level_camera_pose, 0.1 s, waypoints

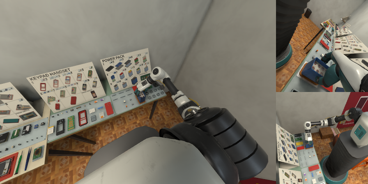R 24 622 420, -13 99 5, -91 -10 -40, 43, tips 15 16 125, 24 74 126, 6 75 126, -10 43 56, -22 41 51. Base. Head -29 54. Camera 1506, 0 82 57, 100 0 0
R506656355487599505409490460043t500500500i500500500m500500500r500500500l500500500 B500500500 E500500

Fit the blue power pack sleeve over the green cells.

R505656355490599505408493460029t502515498i499494499m500493498l501499501 B500501500 E501500
